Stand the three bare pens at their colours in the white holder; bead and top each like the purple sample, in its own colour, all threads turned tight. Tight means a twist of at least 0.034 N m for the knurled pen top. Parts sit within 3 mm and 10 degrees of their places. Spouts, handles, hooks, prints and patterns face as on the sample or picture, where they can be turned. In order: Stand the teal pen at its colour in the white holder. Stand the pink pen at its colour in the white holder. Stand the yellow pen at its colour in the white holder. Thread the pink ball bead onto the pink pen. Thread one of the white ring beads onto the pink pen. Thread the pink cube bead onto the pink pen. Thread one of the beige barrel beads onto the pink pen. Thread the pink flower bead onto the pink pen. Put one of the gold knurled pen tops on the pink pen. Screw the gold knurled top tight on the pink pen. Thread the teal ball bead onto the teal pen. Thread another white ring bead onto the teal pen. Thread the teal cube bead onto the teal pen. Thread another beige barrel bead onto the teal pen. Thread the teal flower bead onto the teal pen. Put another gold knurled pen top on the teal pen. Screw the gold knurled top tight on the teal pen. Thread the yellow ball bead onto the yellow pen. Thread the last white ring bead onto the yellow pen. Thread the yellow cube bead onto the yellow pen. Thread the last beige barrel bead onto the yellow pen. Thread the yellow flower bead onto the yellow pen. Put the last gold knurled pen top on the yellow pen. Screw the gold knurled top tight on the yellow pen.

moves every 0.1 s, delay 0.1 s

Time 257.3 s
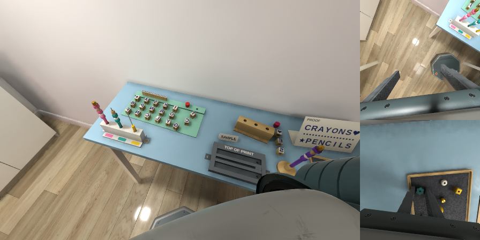C553 R725658292500600500452500412032e659568243 L360566277500600500593500535128e336535205

hold
hold
R499499499500500500486
hold
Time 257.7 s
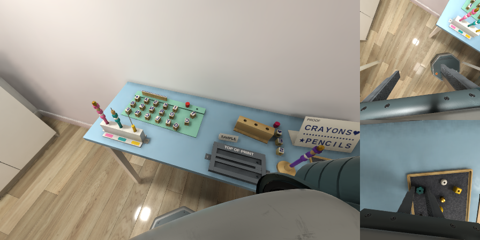C553 R725658292500600500452500412032e659568243 L360566277500600500593500535128e336535205

hold
R500499499500500500494
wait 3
R499488499
R498476500
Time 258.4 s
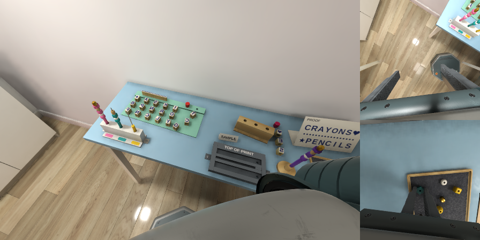C553 R725658292500600500452500412021e659567243 L360566277500600500593500535128e336535205

R489459504e501478484
R478448508500499500500e499472476
R462441516500496500500e498468472
R448440522500493500500e497468473
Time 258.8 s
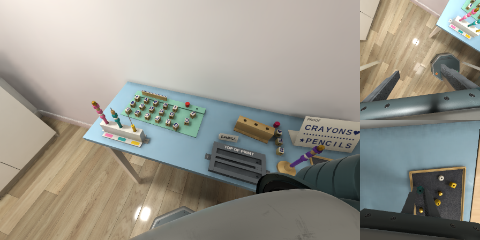C553 R722647293500600500452500412021e659561239 L360566277500600500593500535128e335535205

R439441526500490501500e496470476
R435444528500488501500e496473483
R433445529500486501500e497477489
R433446529500485501500e498480494
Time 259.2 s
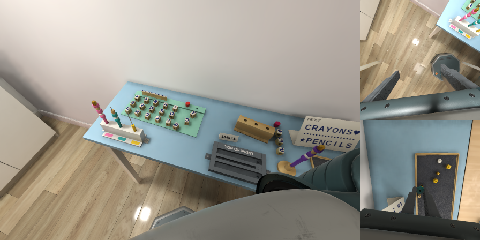C553 R704628301501600500461500408021e658551230 L360566277500600500593500535128e336535205

R432447529500485501500e500482502
R432447529500485501500e501484507
R429451529500484502500
R427456529500484502500
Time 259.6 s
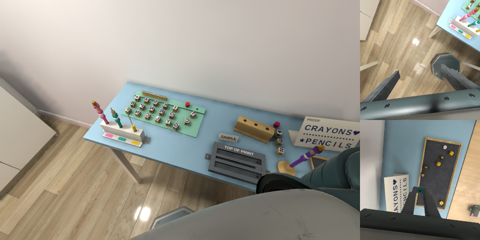C553 R680609312501600500479501402021e658543230 L360566277500600500593500535128e336535205

R423463530499484501500
R421469530500484501500e506495532
R418476530500484501500e507500538
R416483529500484501500e507503544
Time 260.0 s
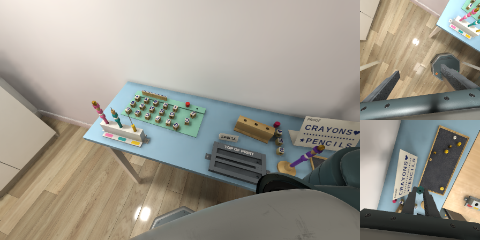C553 R655597322501600500497500400021e659540239 L360566277500600500593500535128e336535205

R414489525500484501500e506503548
R412495520500484501500e504503553
R411498514500484502500e501504557
R410499511500484502500e499506563
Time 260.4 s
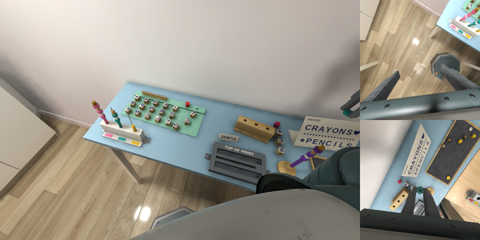C553 R627593330502600500515500401021e661541256 L360566277500600500593500535128e336535205

R409499509499484502500e495508574
R409499508500484501500e489511584
R409500508500484501500e482515593
R409500508500484501500
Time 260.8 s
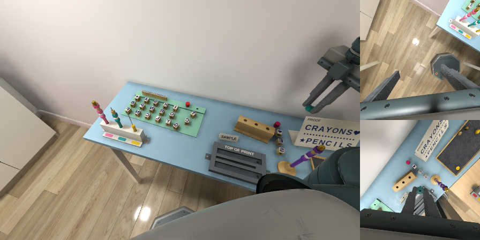C553 R598593333501600500532500405021e658544281 L360566277500600500593500535128e336535205

R409500508499483501500
R409499508499484501500
R409499508500484501500
R409499507500484501500e427513599 Le500500501
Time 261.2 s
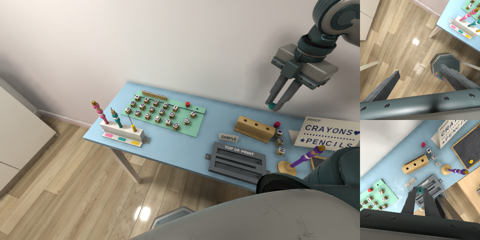C553 R568593336501600500549499413021e643550316 L360566277500600500593500535128e336535204

R410499507500484501500e421502589
R410499507500484501500e418489577 Le500500501
R411499507500484501500e415484566
R411499507500484501500e414479556
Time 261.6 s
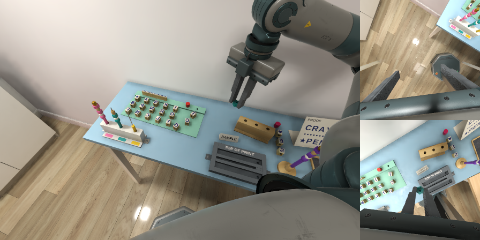C553 R539593338501600499564499423021e616549343 L360566277500600500593500535128e336535204

R411499508501484501500e413478547
R411499508501484501500e412482539
R411499509501484501500e410489532
R411499509500485502500e411496525
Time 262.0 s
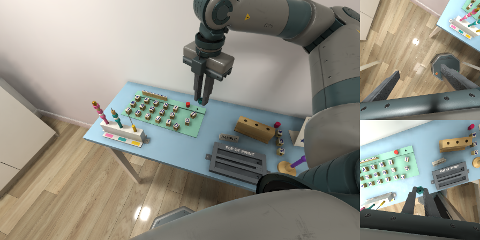C553 R510593341501600500577499436021e586542358 L360566277500600500593500535128e337535204

R411499509500485502500e413487517
R412500509500484502500e415484510
R412500509501484501500e417487505
R412500509501484501500e417495500
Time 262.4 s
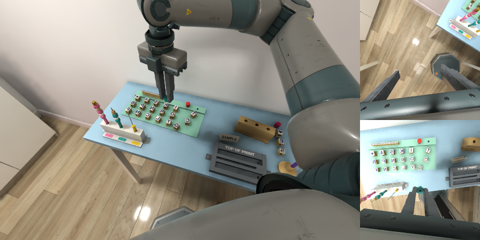C553 R480593343501600499587498450021e558538362 L360566277500600500593500535128e337535203

R412500509501484502500e415497494
R413500509501485502500e416499489
R418500506501485502500
R428502502501487502500
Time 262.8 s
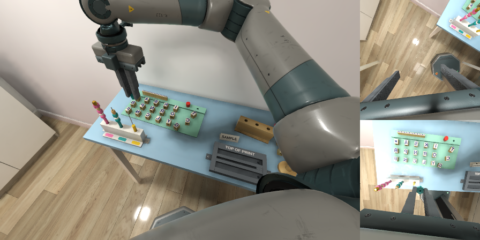C553 R455593345501600499594498465021e537537360 L360566277500600500593500535128e337535204

R446506500501490502500
R464509500501493501500
R482507501
R493504501500498501500
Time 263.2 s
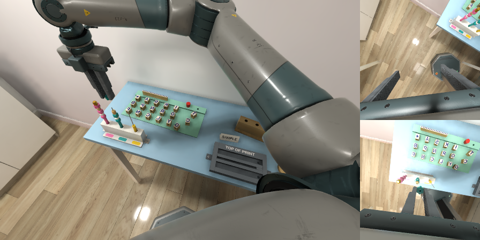C553 R433595345501600500597499477021e517538355 L361566277500600500593500536128e337535204

hold
hold
hold
hold
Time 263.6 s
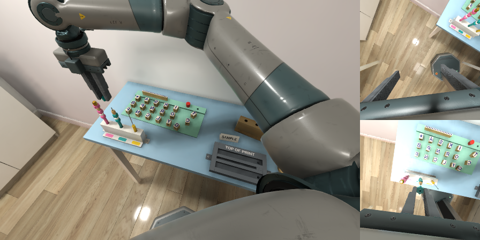C553 R432596346500600500598500478021e516539355 L361566277500600500594500535128e337535204

hold
hold
R504499500
hold
hold
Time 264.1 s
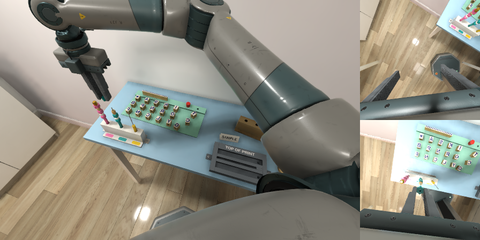C553 R432596346500600500598500478021e516539355 L361566277500600500593500535128e337535204

hold
hold
R502507499
R502516499
R503524499
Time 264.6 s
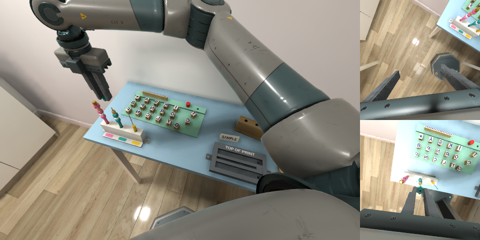C553 R432597346500600500598500478021e517540355 L361566277500600500594500535128e337535204

R503526499
R502523499
R502518499
R502512499
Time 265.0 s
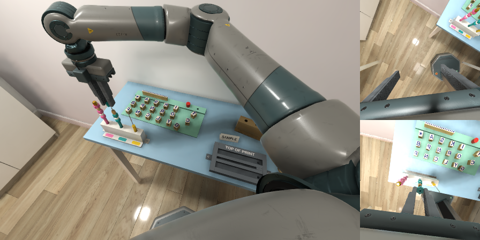C553 R432606346500600500598500478021e517545356 L361566277500600500593500535128e337535204

R502508499
R502505499
hold
hold
